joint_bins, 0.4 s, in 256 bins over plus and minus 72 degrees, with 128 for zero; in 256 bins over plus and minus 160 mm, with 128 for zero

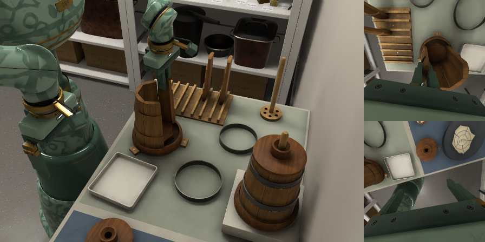R joints 68 62 -110 117 -141 72 -135, 300 -292 253, -1 0 -100, 0 -100 0, 110. L joints 47 21 -89 85 76 -91 -91, 358 87 178, 1 5 -100, -15 -99 -5, 11. Torso joints 635. Base. Camera 713 -643 796, -28 67 -69, 93 38 0

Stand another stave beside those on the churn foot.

128 128 128 128 128 128 128 255 125 126 127 122 124 134 124 1 128 128 128 128
